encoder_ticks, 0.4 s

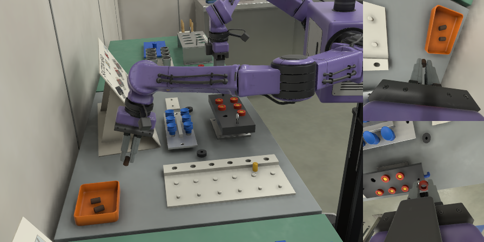R joints 123 19 68 102 -34 -90 87, 437 -11 146, 1 0 -100, 21 -98 0, 25. L joints 99 53 77 65 63 86 90, 659 445 94, 28 11 -95, 94 19 30, 12. Torso joints 724. Base. Camera 404 1249 595, 12 -89 -44, -99 -11 -5
3451,2265,2818,3205,1658,1026,3036,25,3178,2648,2923,2787,2761,3028,3071,12,724,0,0,2048

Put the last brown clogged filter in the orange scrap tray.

3452,2265,2818,3206,1659,1026,3036,20,3101,2580,2965,2591,2790,2846,3036,8,724,0,0,2048
